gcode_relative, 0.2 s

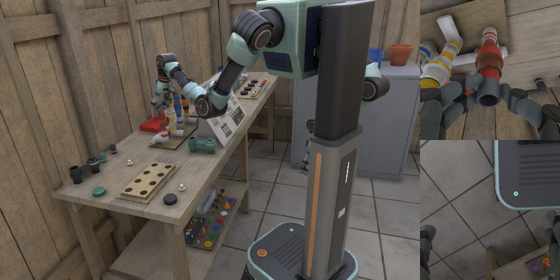R 120 -236 620, 0 0 -100, 0 100 0, 126, tips 0 -75 146, 12 74 147, -12 74 147. L 610 316 983, 34 10 -94, -25 97 1, 16, tips 0 17 143, 12 -16 146, -12 -15 146. Base. Camera -625 957 1451, 72 -54 -43, -63 -78 -8

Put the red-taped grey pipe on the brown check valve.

T2 G91 G1 X0.1 Y0.2 Z-0.8 A0.0 B0.0 C0.0 S2.1
T2 M100 (thumb) 0.0 22.0 14.0
T2 M100 (index) 0.0 -19.0 10.3
T2 M100 (middle) 0.0 -19.1 11.1
